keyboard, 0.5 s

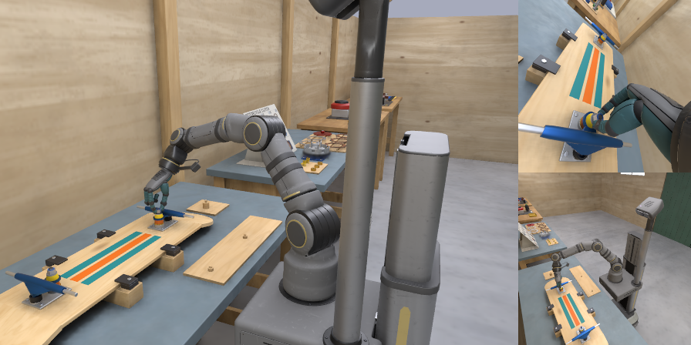R -294 447 1102, 0 100 0, -74 0 -67, 3, tips 12 27 104, 13 49 106, 5 37 61. Base. Camera 559, 0 29 96, 100 -1 0

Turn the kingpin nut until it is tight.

> d1 e52 x3 thumb 1 1 0 index 1 -1 -1 middle 0 0 -3
